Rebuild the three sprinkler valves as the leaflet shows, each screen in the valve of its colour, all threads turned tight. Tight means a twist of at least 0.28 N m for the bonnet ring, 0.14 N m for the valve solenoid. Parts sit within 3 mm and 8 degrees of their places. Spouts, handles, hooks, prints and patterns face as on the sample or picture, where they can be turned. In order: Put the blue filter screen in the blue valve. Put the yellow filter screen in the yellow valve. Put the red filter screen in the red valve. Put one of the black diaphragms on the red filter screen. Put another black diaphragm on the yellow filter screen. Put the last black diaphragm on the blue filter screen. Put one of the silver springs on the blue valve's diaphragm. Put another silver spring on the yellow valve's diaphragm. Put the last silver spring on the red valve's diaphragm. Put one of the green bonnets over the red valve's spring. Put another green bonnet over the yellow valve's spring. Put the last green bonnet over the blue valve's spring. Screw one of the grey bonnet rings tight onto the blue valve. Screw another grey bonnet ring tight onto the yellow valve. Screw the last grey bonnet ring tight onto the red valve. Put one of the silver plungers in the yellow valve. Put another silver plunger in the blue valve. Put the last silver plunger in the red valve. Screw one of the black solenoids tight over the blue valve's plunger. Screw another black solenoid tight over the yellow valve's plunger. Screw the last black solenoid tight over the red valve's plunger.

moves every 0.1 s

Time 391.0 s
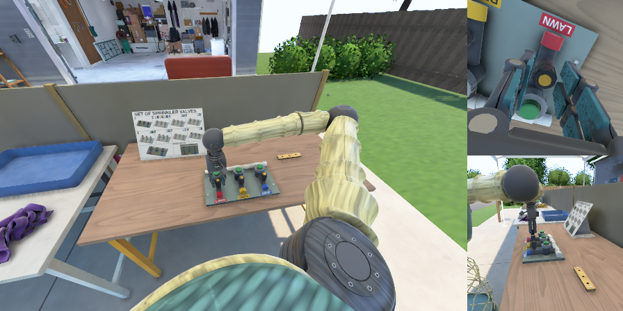C541 R481642370500600500406500465035e600573384 E459541

R500500500500448500500
R499500500500448500500e501501500
R500500500500449500500
R500500500500449500500
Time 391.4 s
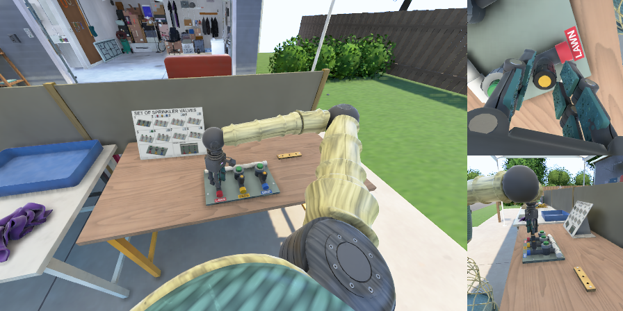C541 R481640370500600500459500409035e600571384 E459541

R500499500500461500500
R500500499500480500485
R500500500500506500500e502503500
R500500500500532500500
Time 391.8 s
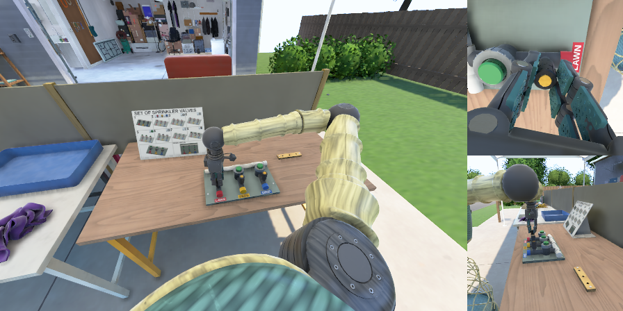C541 R481641370500600499488499401024e600572384 E459541

R500500500500546500500
R500500500500550500500e499502500
R500500500500550500494
R500500500500550500500
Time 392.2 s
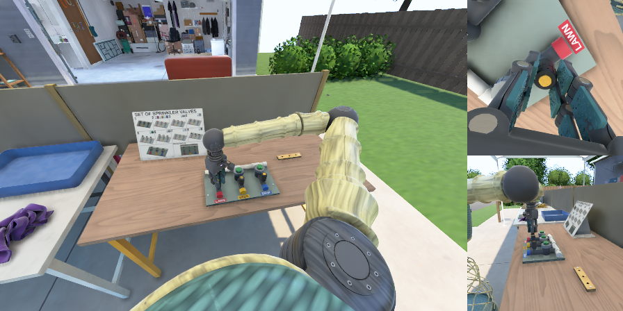C541 R481642370499600500425499434024e600573384 E459541

R500500500500548500500
R500500500500536500500e499502500
R500500500500524500500
R500500500499518500500
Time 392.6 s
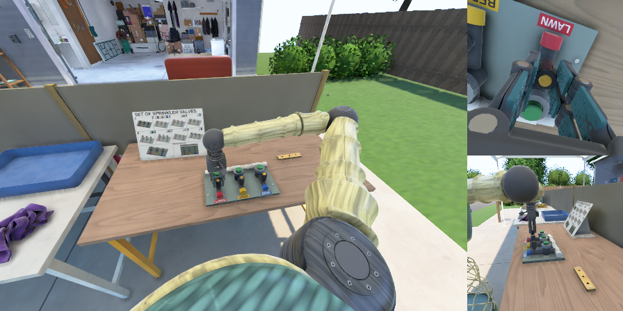C541 R481642370499600500401500483024e600573384 E459541

R500500500499517500500
R500500500500517500500
R500500500500517500500
R499500500500524500500
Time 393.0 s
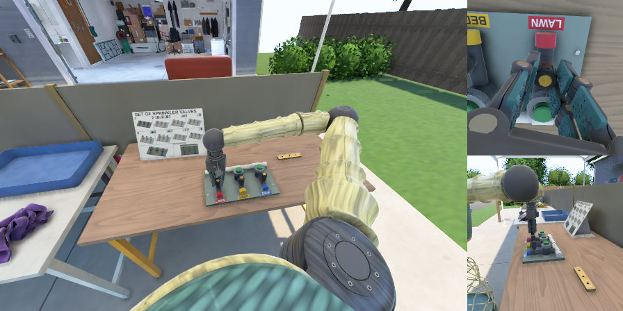C541 R481642370500600500400500509024e600573384 E459541

R499500500500537500500e501503500
R499500500500541500500
R500500500500531500500
R499500500500521500500
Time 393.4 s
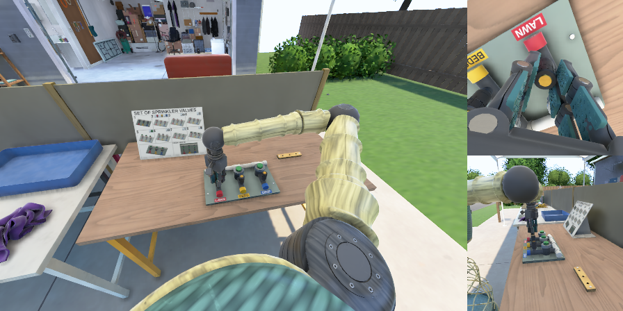C541 R481640370500600500418500557024e600571384 E459541

R499500500500518500500
R499500500499517500500
R499500500499517500500
R499500500500517500500
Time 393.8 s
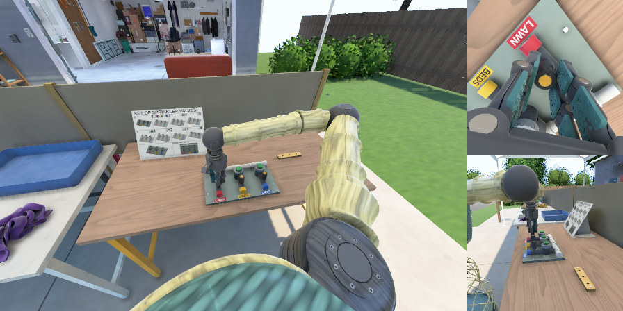C541 R481641370500600500436500577024e600571384 E459541

R499500500500516500500e501503501
R499500500500516500500
R499500500500517500500
R499500500500517500500
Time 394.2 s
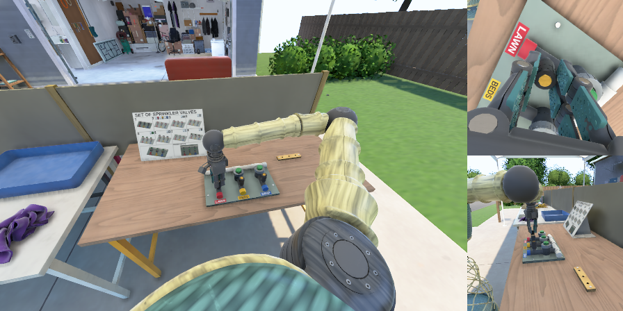C541 R481643370500600500455500589024e600574384 E459541

R499500500500516500500
R499500500500516500500
R499500500500522500500
R499500500500535500500e502502500
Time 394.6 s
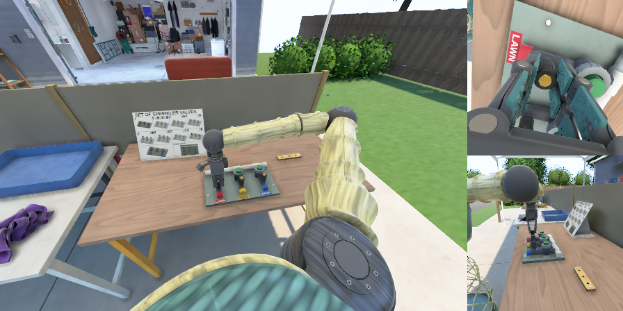C541 R481643370500600500485500599024e600574384 E459541

R499500500500545500500
R499500500499549500500
R499500500499549501500e501501499
R499500500500538501500
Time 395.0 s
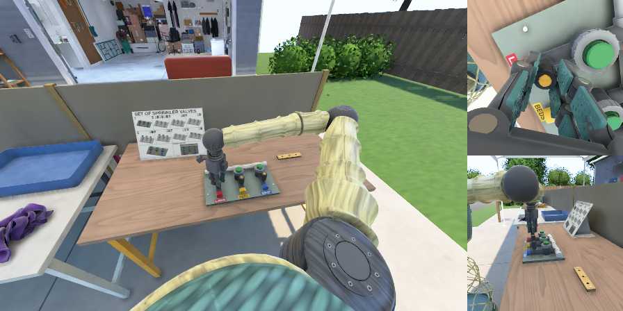C541 R481642370500600500553500585024e600573384 E459541

R499500500500525500500
R499500500500518500500
R499500500500517501500
R499500500500516501500
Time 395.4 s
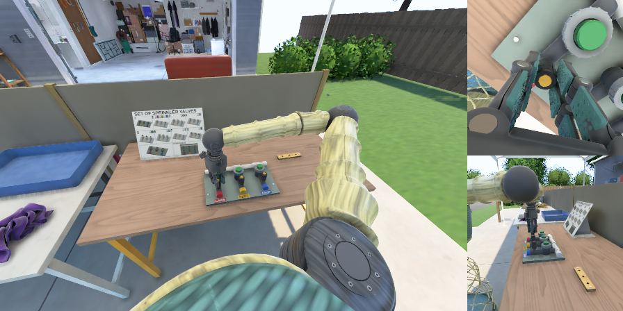C541 R481642370500600500578500563024e600573384 E459541

R499500500500516500500
R499500500500523500500e502503500
R499500500500536501500
R499500500500546501500
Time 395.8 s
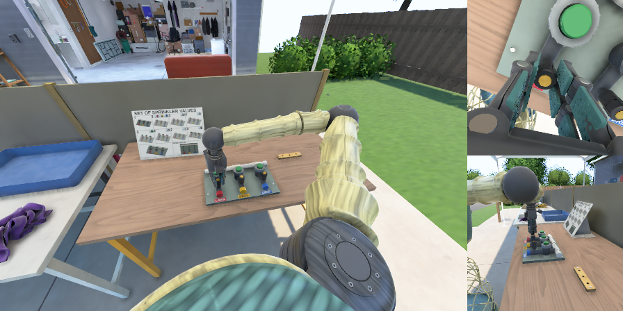C541 R481641370500600500596500530024e600572384 E459541

R499500500500550500500
R499500500500548500500e501502501
R500500500500536501500
R500500500500524501500
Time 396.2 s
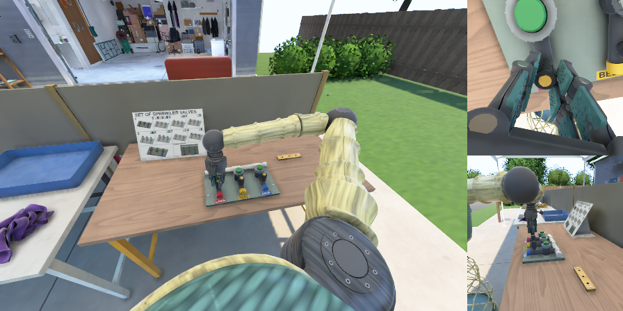C541 R481644370500600500593500464024e600575384 E459541

R500500500500518500500
R499500500500516500500
R499500500500516500500
R500500500500517500500
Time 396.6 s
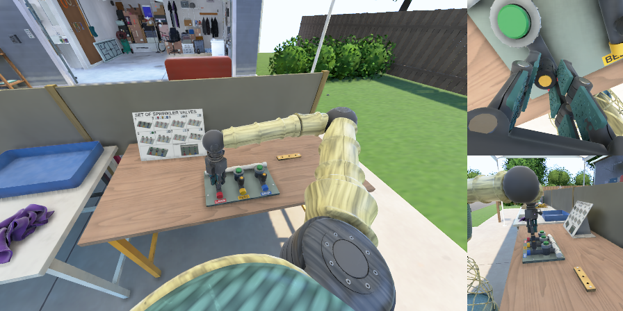C541 R481643370500600500581500441024e600574384 E459541

R500500500500524500500
R500500500500537500500e500503500
R500500500500539500500
R500500500500523500500
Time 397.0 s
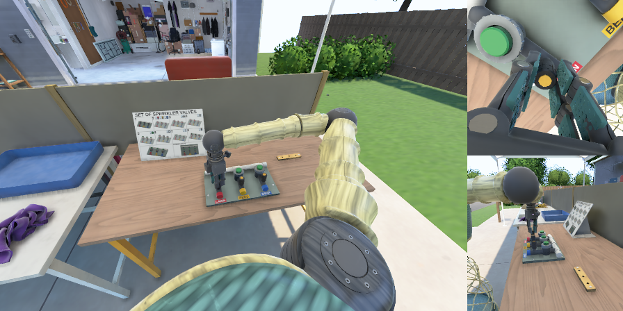C541 R481644370500600500545500411024e600575384 E459541

hold
hold
R500500500500498500511
R500500500500493500500
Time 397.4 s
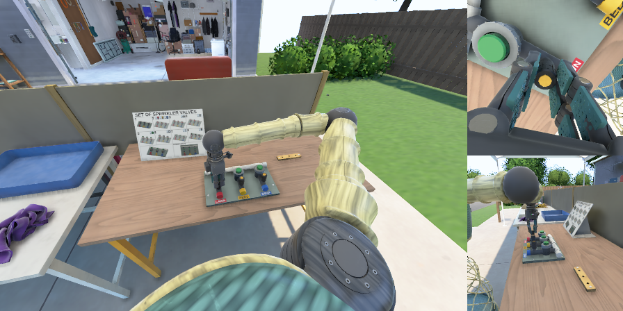C541 R481644370500600500540500408025e600575384 E459541

R500500500500475500500
R500500500500458500500
R499499500500450500500e502501500
R499499500500448500500
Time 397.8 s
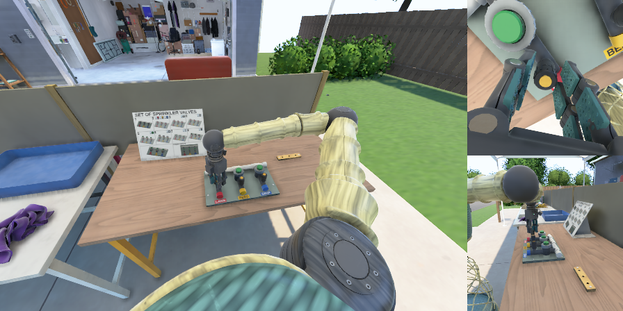C541 R481643370500600500582500442035e600574384 E459541

R500500500500448500500
R500499500500448500500
R500500499500448500500e500502501
R500500499500449500500
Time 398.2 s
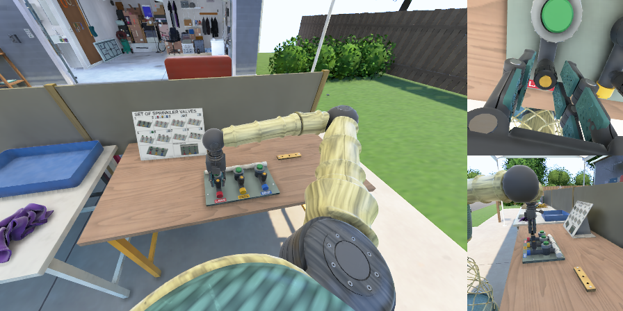C541 R481643370500600500599500517035e600574384 E459541

R500501500500449500500
R500501500501448500500
R500499500501448500500e500502500
R500499500500448500500
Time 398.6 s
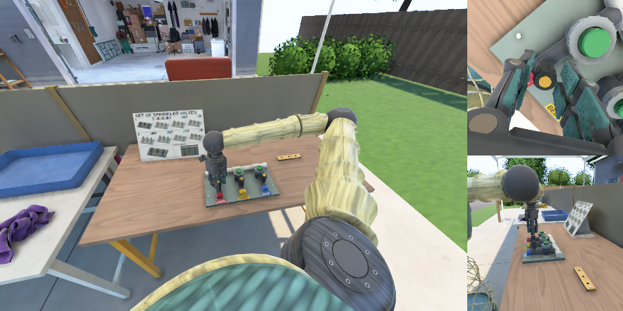C541 R481644370500600500558500581035e600575384 E459541

R500500500500448500500
R500500500500449501500e500501499
R500500499500449500500
R500500499500448500500
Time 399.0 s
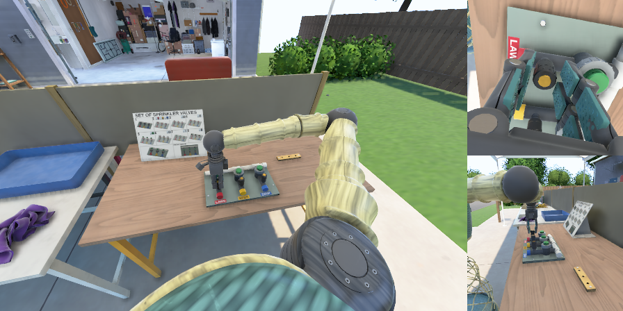C541 R481644370500600500484500599035e600575384 E459541

R499500500501448500500e501500500
R499499500501448501500
R500499500500448500500
R500499500500448500500e500499501
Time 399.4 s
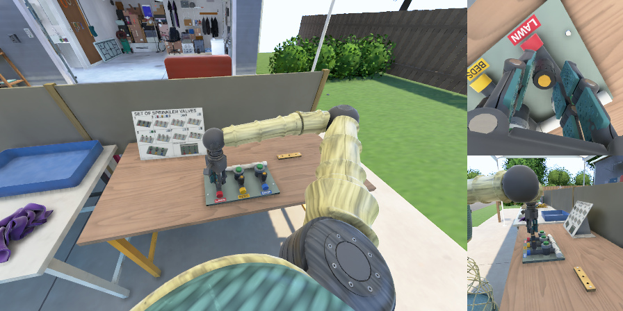C541 R480642370499600500419500558035e600572384 E459541

R500501499500449500500
R500501499500449500500
R500500500501448500500e500502500
R500499500501448500500
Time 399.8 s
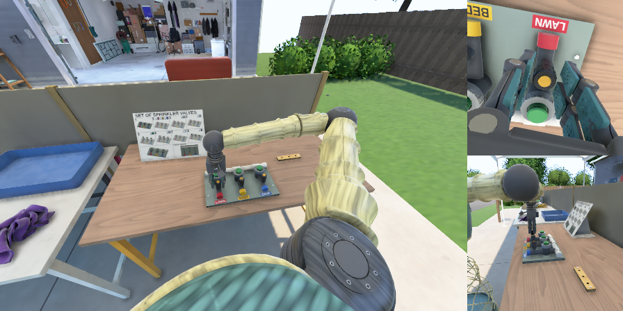C541 R481644370500600500401500484035e600574384 E459541

R500500500500448500500
R500499500500448500500e499500500
R500500500500449500500
R500500500500449500500
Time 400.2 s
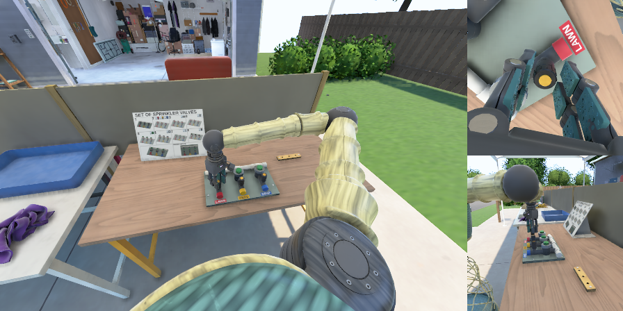C541 R481644370500600500434500425035e600574384 E459541

R500500500500448500500e501501500
R499499500500460500500
R500500500500480500482
R500500499500506500500
